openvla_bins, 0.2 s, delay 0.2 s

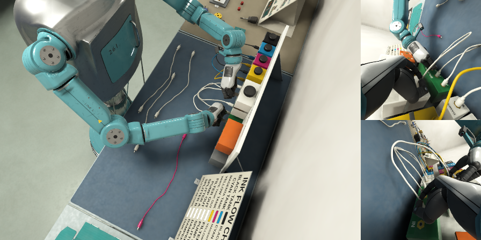R 178 -2 1159, 49 42 76, 41 -88 23, 0, tips 19 36 106, 19 54 107, 7 45 63. L 216 -102 1109, 40 59 70, 44 -80 42, 0, tips 19 -37 105, 20 -54 107, 6 -45 63. Base. Camera 1088, 6 -43 -90

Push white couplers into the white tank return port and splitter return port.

128 128 128 128 128 128 0 128 128 128 128 128 128 128 128 128 128 128 128 128 128 128 0 128 128 128 128 128 128 128 128 128 128 128 128
